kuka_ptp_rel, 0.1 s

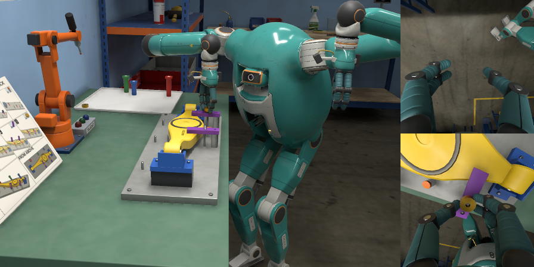R joints 105 43 -64 125 93 -97 -146, 345 -29 900, -1 -1 -100, -34 -94 1, 21, tips 0 -20 146, 12 19 148, -12 18 147. L joints 117 131 -75 122 -65 102 -119, 296 464 1033, 0 -1 -100, -76 -65 1, 59, tips 0 39 145, 12 -38 147, -12 -38 147. Torso joints 403. Base. Camera 1323 1058 1330, -62 -71 -34, -76 65 3

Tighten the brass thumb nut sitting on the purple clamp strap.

R: PTP_REL {A1 0.28, A2 -0.23, A3 -0.19, A4 -0.27, A5 0.23, A6 -0.24, A7 12.08}
R: GRIP(5.9)
R: SET_thumb({thumb_x 0.0, thumb_y 5.3, thumb_z -1.4})
R: SET_index({index_x 0.0, index_y -4.2, index_z -0.6})
R: SET_middle({middle_x 0.0, middle_y -5.1, middle_z -0.5})
L: GRIP(60.5)
